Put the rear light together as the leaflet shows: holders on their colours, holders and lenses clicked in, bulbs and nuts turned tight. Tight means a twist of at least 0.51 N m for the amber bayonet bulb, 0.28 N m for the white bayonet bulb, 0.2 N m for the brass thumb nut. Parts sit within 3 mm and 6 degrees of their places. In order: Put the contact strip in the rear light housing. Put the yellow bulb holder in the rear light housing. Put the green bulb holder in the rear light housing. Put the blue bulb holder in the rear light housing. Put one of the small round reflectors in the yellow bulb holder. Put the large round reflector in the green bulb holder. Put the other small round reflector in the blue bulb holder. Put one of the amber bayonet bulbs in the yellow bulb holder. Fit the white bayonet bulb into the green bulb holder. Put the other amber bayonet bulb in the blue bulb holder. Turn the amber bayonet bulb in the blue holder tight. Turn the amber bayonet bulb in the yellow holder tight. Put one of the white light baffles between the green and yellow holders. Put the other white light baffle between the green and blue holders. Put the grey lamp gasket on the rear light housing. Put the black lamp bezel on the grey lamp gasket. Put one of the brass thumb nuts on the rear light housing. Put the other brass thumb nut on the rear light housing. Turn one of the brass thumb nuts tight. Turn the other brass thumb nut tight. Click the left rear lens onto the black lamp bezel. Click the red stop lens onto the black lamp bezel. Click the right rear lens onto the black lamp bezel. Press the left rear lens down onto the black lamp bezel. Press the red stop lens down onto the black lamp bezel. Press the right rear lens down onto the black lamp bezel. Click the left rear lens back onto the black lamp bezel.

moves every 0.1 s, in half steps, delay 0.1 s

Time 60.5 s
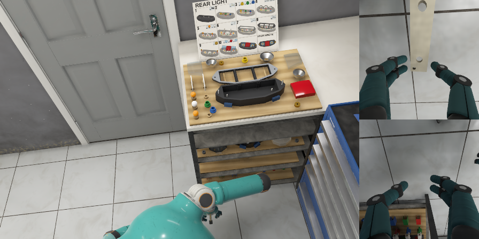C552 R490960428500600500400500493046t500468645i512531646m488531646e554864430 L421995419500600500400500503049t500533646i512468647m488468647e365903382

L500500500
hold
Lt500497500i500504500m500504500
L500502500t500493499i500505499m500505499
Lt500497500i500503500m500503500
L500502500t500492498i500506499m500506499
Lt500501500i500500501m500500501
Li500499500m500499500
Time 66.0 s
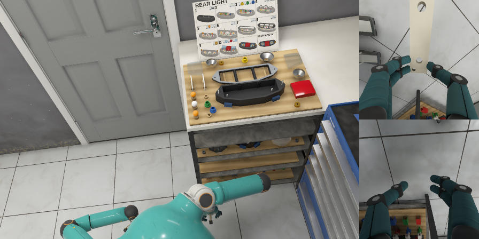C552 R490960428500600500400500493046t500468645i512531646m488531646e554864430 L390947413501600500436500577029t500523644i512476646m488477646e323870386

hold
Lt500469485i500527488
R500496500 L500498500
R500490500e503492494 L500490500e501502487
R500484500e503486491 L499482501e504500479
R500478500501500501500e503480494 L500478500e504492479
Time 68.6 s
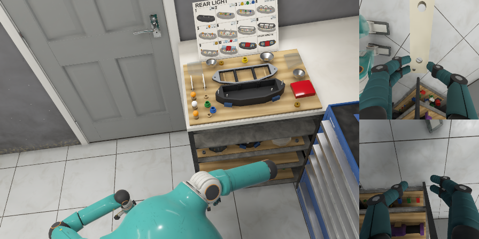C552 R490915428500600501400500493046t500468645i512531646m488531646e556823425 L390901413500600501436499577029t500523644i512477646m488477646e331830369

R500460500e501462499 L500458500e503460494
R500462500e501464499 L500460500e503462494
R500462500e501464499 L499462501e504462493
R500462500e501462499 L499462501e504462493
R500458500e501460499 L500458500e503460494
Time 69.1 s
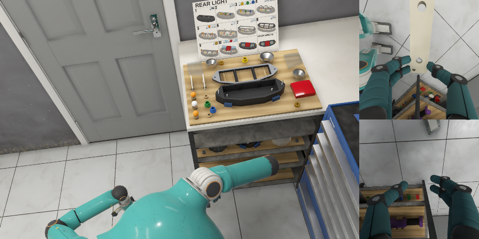C552 R490904428500600501400500492046t500468645i512531646m488531646e556812425 L390890414500600501436499577029t500523644i512477646m488477646e333820368

R499458501e501462499 L500458500e503460494
R499458501e501462499 L499456501e503458494
R500456500e501460499 L499456501e504458496
R500456500e503458500 L500456500e504458496
R500460500e501460499 L501458501e504458496
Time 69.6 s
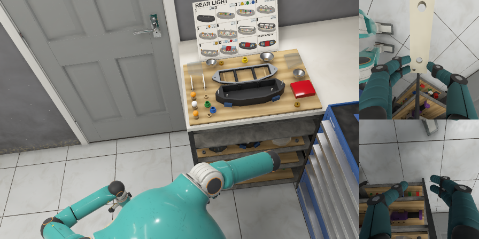C552 R489892429500600501400500492046t500468645i512531646m488531646e557802424 L390878414500600501436499577029t500523644i512477646m488477646e334809366

R499460501e500462497 L501460501e505458494
R499456501501500501500e500458497 L500456500e504454493
R499456501e501458496 L499456501501500501500e504454493
R500458500e500460497 L499456501e505454491
R500458500e500460497 L500456500e508452491
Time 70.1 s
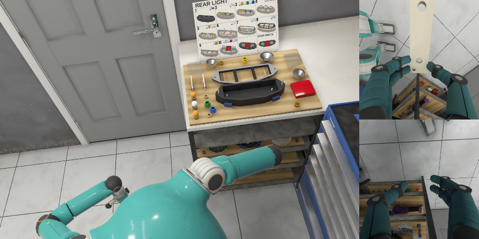C552 R489880429499600502400499492046t500468645i512531646m488531646e557790424 L390867414499600501436499577029t500523644i512477646m488477646e335797365

R500456500e500460494 L500456500e508450491
R500458500e501462493 L501458499e510450490
R499458501e500462494 L500456500e512450490
R499460499e500462492 L500458500e514450488
R500464497e498464490 L501464499e516450485
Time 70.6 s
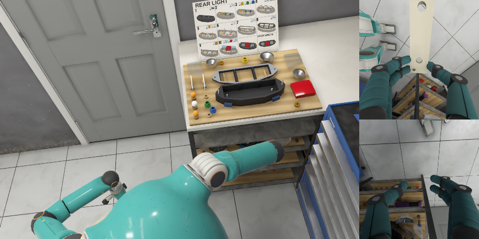C552 R489868429499600502400499492046t500468645i512531646m488531646e557779422 L390855414499600501436498577029t500523644i512477646m488477646e338783362

R501468499e498468487 L501470499e521452484
R501474499e498474487 L501478499e519460485
R501484496499500499500e500484492 L503486497499500499500e515474490
R504490496e500490497 L504494496e508488491
R503494497499500499500 L503496497499500499500e504498496
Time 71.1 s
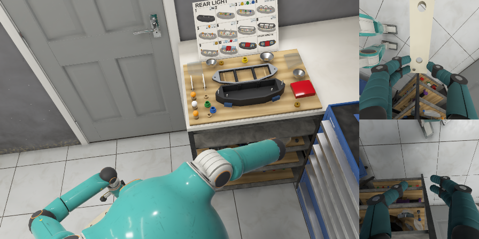C552 R490861428500600501400500492046t500468645i512531646m488531646e557772419 L390847414500600501436499577029t500523644i512477646m488477646e343772358

R501498499 L500498497
hold
hold
hold
R490482502499498507500t500499500i500501500m500501500 L497482506500496494500
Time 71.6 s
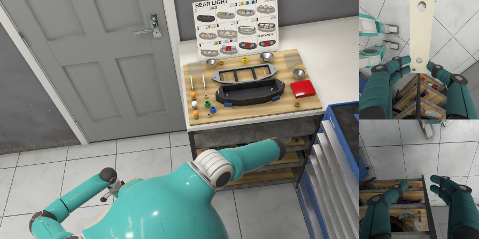C552 R490861427500600500400500492046t500468645i512531646m488531646e557771419 L391848413500600500436500577029t500523644i512477646m488477646e343772357

R477466501499494516500 L497466509500492486500
R463448501498488523500 L496448513502488477500t500469486i500528488
R455436502497486530500m500501500 L495436514502486472500
R452428502497486533500 L493430516502484469500
R452428502495484534500 L493432516502484469500
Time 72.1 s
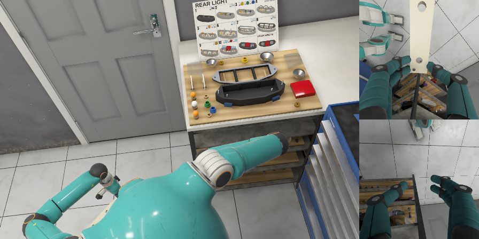C552 R482850428484599498402484485047t500467645i512531646m488531646e560764422 L390837415516599502431510572029t500523644i512477646m488477646e338769354

R449428502495484534500 L493432516500484467500
R449430502497484533500 L493430516500484467500
R452430502497484533500 L493432516502486469500
R452430502495486534500 L495432514502484469500
R450430500495486534500 L495434514500484467500
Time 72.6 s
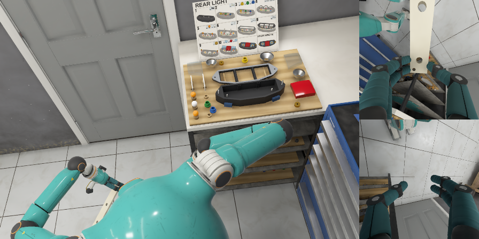C552 R468831427456589490415455472047t500467645i512532646m488532646e562750426 L389818419545589508428531562030t500523644i512477646m488477646e332766347

R449430502497484533500 L495434514500484467500
R451432503497484533500e493478513 L495432514502484469500
R452434502497486533500e499492504 L495434514502484469500
R451432503495486534500e497510500 L495434514502484469500
R449432502495484534500 L495434514502486469500
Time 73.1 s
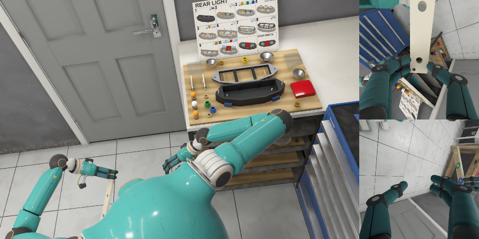C552 R454812427433571479438431464047t500467645i512532646m488532646e561742430 L389800423567572518432552551030t500523644i512477646m488477646e330765341

R450432500497484533500 L498436514500486467500
R450432500495486531500 L498434514500484467500
R448432500494486533500 L496434513500484467500
R448432500495484534500 L496436513502484469500
R449432502497484533500 L496434516502484469500
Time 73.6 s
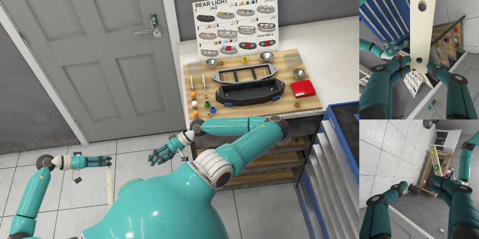C552 R439792427419547465467414461047t500467645i512532646m488532646e558754430 L388781427582548529443570543030t500523644i512477646m488477646e329767337

R449432502497484533500 L498434514502484466500
R448432500495484534500 L498434514502484466500
R448432500495486534500e441556516 L498434514502484469500
R448434500497486533500e436548519 L498434514502484469500
R450436500497486530500e430546519 L499438513502484469500
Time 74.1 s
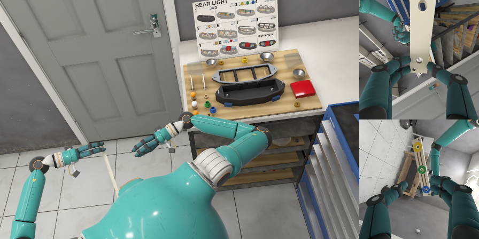C552 R425773427415519451502408462047t500467645i512532646m488532646e545772433 L387762431588522543461584537029t500523645i512477646m488477646e330770334

R459446500497488524500e440536515 L499448510502488474500
R470462500496492519500e454524509 L499464507501492482500
R484480499498496511500 L500478503501496490500
L501496501
hold
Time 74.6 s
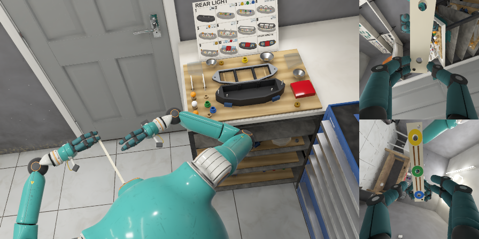C552 R415760427418500443524409466047t500467645i512532646m488532646e531780436 L387750434586503552475590535029t500523645i512477646m488477646e332773333

L500500500499500499500
hold
hold
R496500496
R491502492500502500500
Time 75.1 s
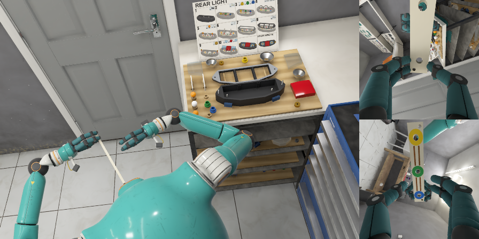C552 R415760427418500443524409466047t500467645i512532646m488532646e531780436 L387750434586503552476591535029t500523645i512477646m488477646e332773333

R485504486499502501500
R482506484499502501500
R481506482500502503500
R481504482499504504500
R481502485
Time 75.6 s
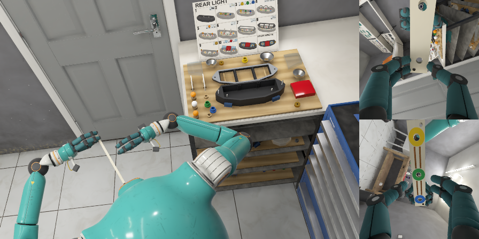C552 R411761423417498444525409466047t500467645i512532646m488532646e528782435 L387750434586503552476591535029t500523645i512477646m488477646e332773333

R484502488
R484500488
R484500488
R485500489
R484500491e490498510
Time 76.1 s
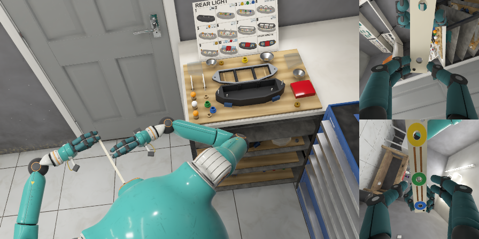C552 R406762420416497446526409466047t500467645i512532646m488532646e525784435 L387750434586503552476591535029t500523645i512477646m488477646e332773333

R484500491
R485500489
hold
R497500497
hold
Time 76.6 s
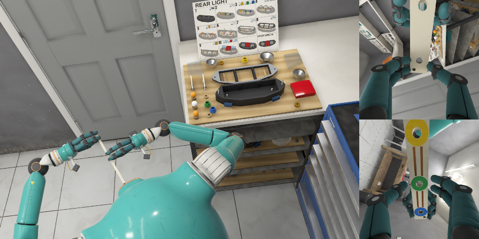C552 R403762417416497446525409466047t500467645i512532646m488532646e522784437 L387750434586503552476591535029t500523645i512477646m488477646e332774333

hold
R499500499t500504500i500496500m500496500
Rt500505500m500495500
R499500499t500505500i500495500
Rt500505500i500495500m500495500
Rt500505500i500496500m500495500
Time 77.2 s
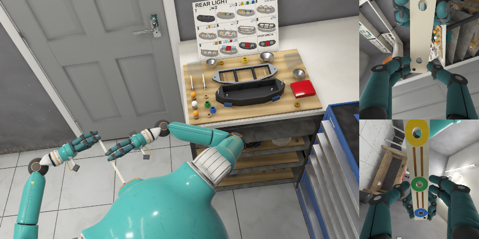C552 R402762417416497446525409466038t500472645i512527646m488527646e522784437 L387750434586503552476591535029t500523645i512477646m488477646e332774333

Rt500505500i500496500
Rt500501500i500500501m500500501 L500500500t500476490i500521491m500520493
Rt500513496i500491498m500491498 Lt500492498i500508498m500507499
Rt500525489i500480493m500480493 Lt500501500i500499500m500499500
Rt500534483i500473489m500473489 Lt500502500i500498500m500498500
Rt500532483 Lt500502500i500497500m500497500
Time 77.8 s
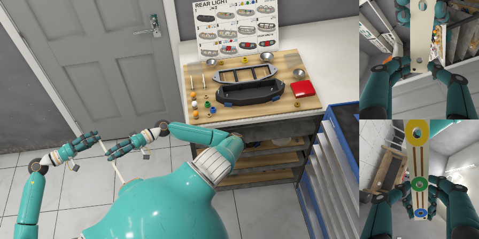C552 R402762417416497446525409466030t500477645i512524646m488524646e522784437 L387750434586503552476591535033t500526645i512476646m488476647e332774333

Rt500533483i500473489m500473489 Lt500503500i500496500m500496500
Rt500532484 Lt500513500i500488500m500488500
Lt500512500
hold
Lm500496500
hold
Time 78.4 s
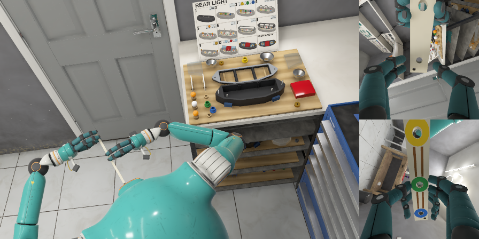C552 R402762417416497446525409466029t500478644i512524646m488524646e522784437 L387750434586503552476591535057t500538645i512464646m488464646e332774333

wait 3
L499500499
L493500496
L484500491
L474500484
L468498481
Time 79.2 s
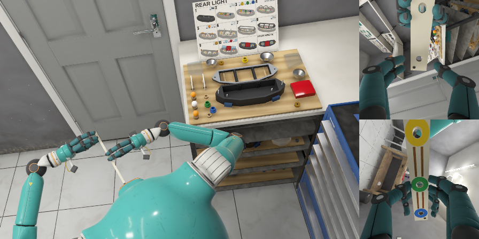C552 R402762417416497446525409466029t500478644i512524646m488524646e522784437 L385750432586503552476591534059t500539645i512463646m488463647e332773332

L465498479
L464498480
L471500484
L481500488
L490500493
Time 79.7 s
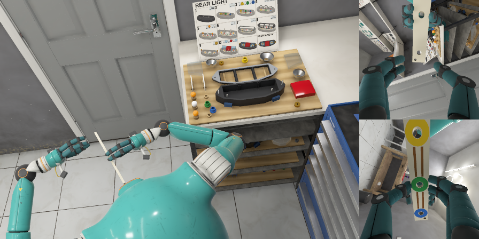C552 R402762417416497446525409466029t500478644i512524646m488524646e522784437 L376750427586503552476591535059t500539645i512463646m488463647e330772326

hold
hold
hold
L496500496503504506500t500508500i500491500m500491500
L490500490506510511500t500517500i500483500m500483500e499494510
L482500484509516517500t500521500i500476500m500476500
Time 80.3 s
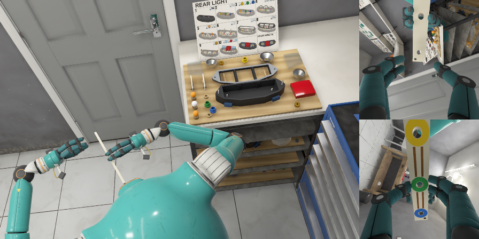C552 R402762417416497446525409466029t500478644i512524646m488524646e522784437 L375750426586504551475590536062t500540645i512461646m488461647e329772326

R499500501499502499500 L479502478511522521500t500527500i500475500m500478500
R499500501497506494500 L478502477512524525500t500519501i500482501m500482500
R499498501494510489500 L478500477512524525500i500487500m500486500
R496496502492514482500 L478500477512522525500t500506500i500493500
R494496503489520476500 L478500477512522525500
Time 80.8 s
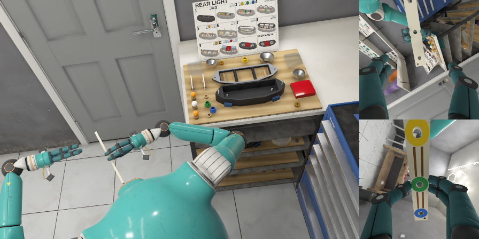C552 R402762417414499449520408467029t500478644i512524646m488524646e524782438 L370750420592518535466580550126t500572646i512429647m488429647e327766330

R494496503488522475500e523398560 L478502480509524525500
R494496503489520476500 L478502480508522524500
R497496503491516478500 L482502481509518520500
R500496500491514483500e498434526 L487500485509516517500
R499496499492512485500 L488500486506514514500
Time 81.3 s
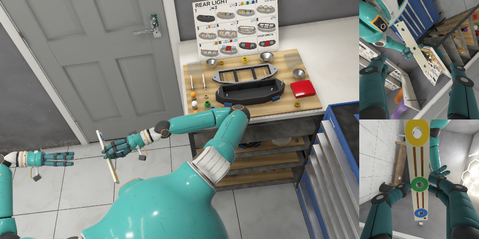C552 R400761419407515465494404475029t500478644i512524646m488524646e528756453 L364751414592535519461566564126t500576646i512426647m488426647e324758334

R497496503491514483500 L487498485506516517500
R495498509489520479500 L482502481508520521500
R493494507488522475500 L479500478511522524500
R493494507489524473500 L479502478512522525500e490464502
R493494504489524473500 L479502478512522525500e486456495
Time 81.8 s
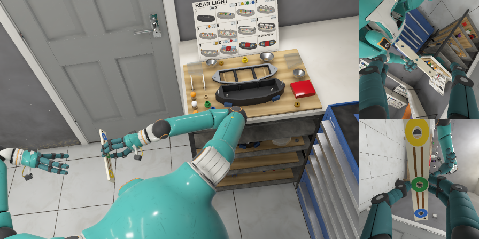C552 R399761420407530478473405486029t500478644i512524646m488524646e523761452 L359752409586550507462554576126t500576646i512426647m488426647e323752337

R493496504488522475500 L479500475511524524500e486452492
R492498506488522475500 L479500475511524524500e488454492
R492494506489522473500 L481500477512524525500e488454489
R493496504488522472500t500531485i500472488m500472488 L481502477512522525500e491456486
R493498504488522472500 L479502475511522524500e491458483
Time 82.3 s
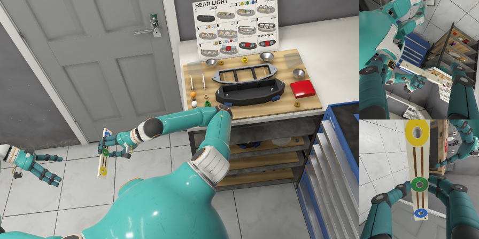C552 R398760422414550494449414504029t500478644i512524646m488524646e509760456 L354752402572569496470536588126t500576646i512426647m488426647e319739335

R493494504489522473500 L479498475512524525500e492456482
R493498504489522473500 L479504475511524524500e494460480
R492494506489522473500 L481500477512522525500e494458478
R492496506489524473500 L482502475512522525500e496460475
R492496506489524473500 L481502474511522524500e498462473
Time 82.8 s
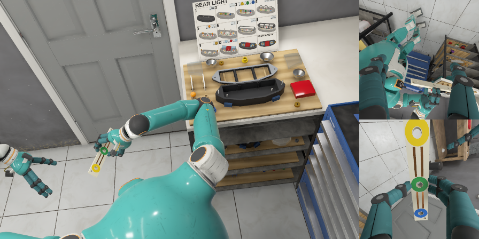C552 R396759424429570505433430526029t500477645i512524646m488524646e491751461 L347753395552585491483521596126t500576646i512426647m488426647e317728330

R490494505489522473500 L479498475511522524500e498460470
R492500506488522472500 L481506474511524524500e498468470
R492496506489522473500 L481502474512524525500
R492494506489522476500e456462494 L482498475512522525500
R492498506488522475500e463452496 L482504475511522524500
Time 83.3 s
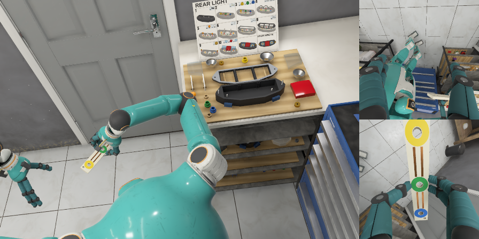C552 R394759426451586510426452548029t500477645i512524646m488524646e475742461 L341754388529595492502508600126t500576646i512426647m488426647e317719322

R490498507489522473500e467444497 L481504474511524524500
R490496507489522473500e469442495 L481502474511524524500
R492496506489522473500e470444494 L482502475511520524500
R492496506489522473500e470448491 L487502482508516518500
R490496507489522473500e470450488 L491502489505510510500
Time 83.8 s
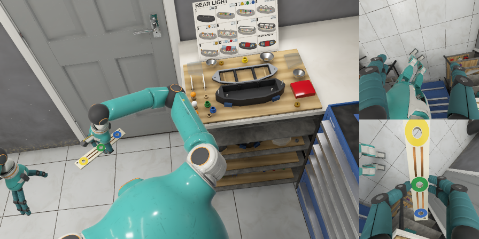C552 R393758428475597508430477567029t500477645i512524646m488524646e466728459 L336755381505600498522501598126t500576646i512426647m488426647e317715312

R492498509489522476500e473454485 L496500496502504504500
R492498509491520478500e475462485 L499500499
R493498507492516482500e478470488
R497500503494510489500e486484492
R499498501498504496500
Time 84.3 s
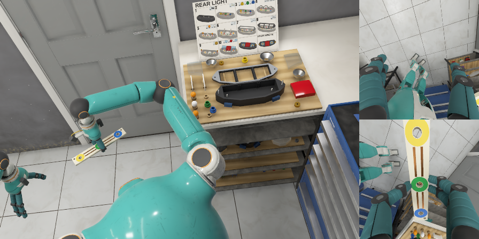C552 R391758430498600501441498581029t500477645i512524646m488524646e459717456 L335755380500600500527500596126t500576646i512426647m488426647e317715310

hold
hold
hold
hold
B501498499
B501495497
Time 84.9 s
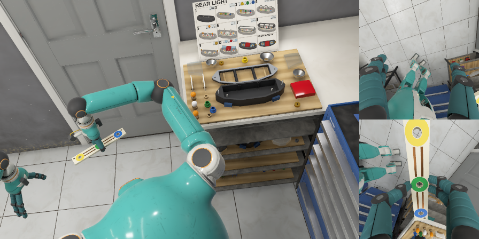C552 R391757430500600500443500582029t500477645i512524646m488524646e458716455 L335755380500600500526500596126t500576646i512426647m488426647e317715310

B502492495
B503489493
B504486491
B505484490
B505482489
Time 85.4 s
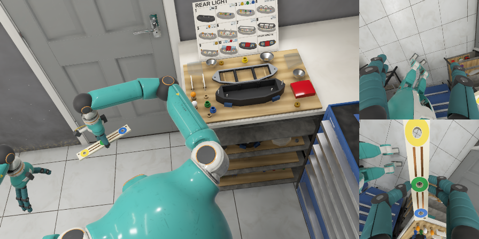C552 R396757435500600500445500583029t500477645i512524646m488524646e464716459 L339755386500600500529500596126t500576646i512426647m488426647e320715316

B506479487
B507477485
B507475484
B507473483
B508471481
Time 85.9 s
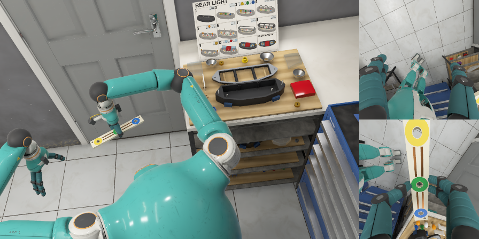C552 R409757447500600500449500586029t500477645i512524646m488524646e478716468 L349755401500600500533500594126t500576646i512426647m488426647e327715333

B509469480
B509467479
B509465478
B510464477
B510463477
